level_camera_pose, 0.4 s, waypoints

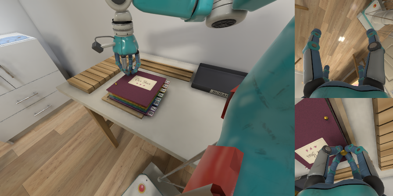R -71 207 348, 0 100 0, 13 0 99, 11, tips 0 -13 123, 12 0 123, 0 12 123, -12 0 123. L -519 -98 -222, 0 100 -1, 71 1 71, 126, tips 0 73 123, 73 0 123, 0 -73 123, -73 0 123. Base. Head -45 46. Camera 249, 0 72 70, 100 0 0
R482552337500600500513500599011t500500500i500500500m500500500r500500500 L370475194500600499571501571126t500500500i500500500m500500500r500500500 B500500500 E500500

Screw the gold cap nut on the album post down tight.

R482552337500600500514500599015t500498500i502500500m500502500r498500500 E501500
